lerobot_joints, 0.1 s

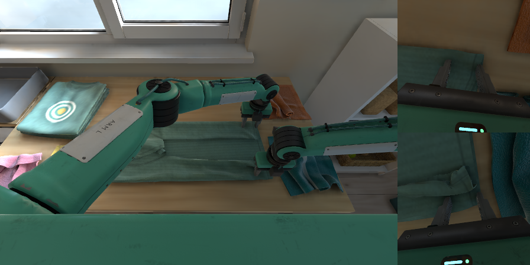R joints 88 57 -121 135 65 -69 83, 366 -243 766, 0 0 -100, 0 -100 0, 48. L joints 78 -19 -100 47 84 -78 66, 590 -229 767, 1 0 -100, -4 -100 0, 48. Torso joints 576. Base. Head 0 54. Camera 126 -2 1357, 58 0 -81, 0 -100 0
{"right_j1.pos": 88.3, "right_j2.pos": 57.1, "right_j3.pos": -120.8, "right_j4.pos": 134.7, "right_j5.pos": 65.2, "right_j6.pos": -68.6, "right_j7.pos": 82.9, "right_grip.pos": 44, "left_j1.pos": 77.7, "left_j2.pos": -19.1, "left_j3.pos": -99.5, "left_j4.pos": 47.4, "left_j5.pos": 84.5, "left_j6.pos": -77.9, "left_j7.pos": 65.8, "left_grip.pos": 44, "t1.pos": 576.1, "forward.pos": 0.0, "left.pos": 0.0, "turn_left.pos": 0.0, "pan.pos": 0.0, "tilt.pos": 54.3}

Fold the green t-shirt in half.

{"right_j1.pos": 88.0, "right_j2.pos": 56.9, "right_j3.pos": -120.8, "right_j4.pos": 134.5, "right_j5.pos": 64.9, "right_j6.pos": -68.5, "right_j7.pos": 83.1, "right_grip.pos": 34, "left_j1.pos": 77.4, "left_j2.pos": -18.9, "left_j3.pos": -99.7, "left_j4.pos": 47.6, "left_j5.pos": 84.4, "left_j6.pos": -77.7, "left_j7.pos": 65.9, "left_grip.pos": 34, "t1.pos": 575.5, "forward.pos": 0.0, "left.pos": 0.2, "turn_left.pos": 0.0, "pan.pos": -0.1, "tilt.pos": 54.3}
